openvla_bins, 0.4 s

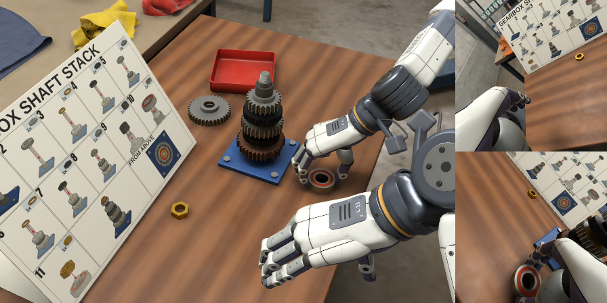R 180 51 940, 0 72 69, -100 -3 3, 43, tips 15 17 124, 24 75 126, 6 74 125, -10 43 56, -22 42 51. L 111 139 592, 0 73 69, 99 11 -11, 96, tips 15 12 123, 21 -106 124, 4 -106 125, -13 -107 122, -28 -104 102. Base. Camera 1435, 0 -73 -69

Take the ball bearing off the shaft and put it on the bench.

128 130 129 128 128 128 75 127 114 134 129 135 130 128 134 131 128 128 128 128 128 128 128 128 128 128 128 128 255 128 128 128 128 128 128 128 128 128 128 128 128 128 128 128 128 128 128
